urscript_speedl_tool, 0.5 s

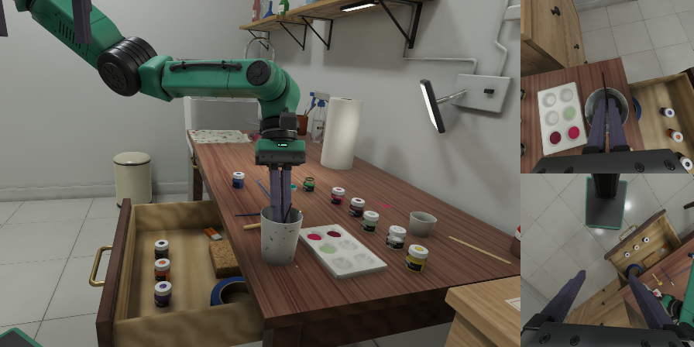R -239 -16 385, 0 100 0, 47 0 88, 80. L 55 253 487, 8 89 -45, -98 0 -18, 4. Camera 445, 2 33 94, 100 -7 0

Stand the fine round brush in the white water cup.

speedl(in_tool([0.000, 0.000, 0.000, 0.00, 0.00, 0.00]), a=5) # right
rq_move(0) # right
speedl(in_tool([0.002, 0.002, -0.013, 0.00, 0.00, 0.00]), a=5) # left
rq_move(198) # left
